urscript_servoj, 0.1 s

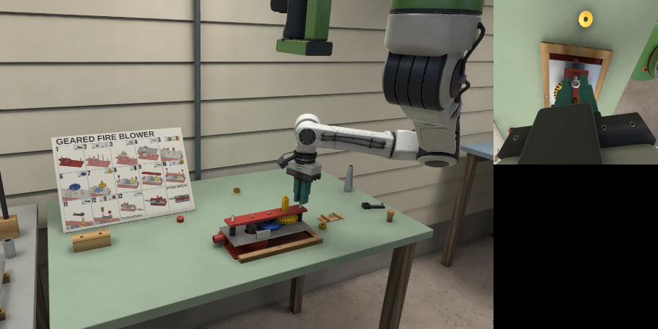R joints 68 59 -106 121 56 -94 127, 744 -60 121, 0 0 -100, -95 -32 0, 15. Torso joints 565. Base. Camera -155 572 609, 85 -41 -33, -43 -90 4
servoj([1.1946, 1.0309, -1.8461, 2.1062, 0.9766, -1.6325, 2.2124])
rq_move(215)
set_torso([0.565])
set_base([0.000, 0.000, 0.0000])

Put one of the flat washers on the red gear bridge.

servoj([1.1950, 1.0281, -1.8496, 2.1016, 0.9725, -1.6288, 2.2095])
rq_move(219)
set_base([0.000, 0.000, 0.0001])
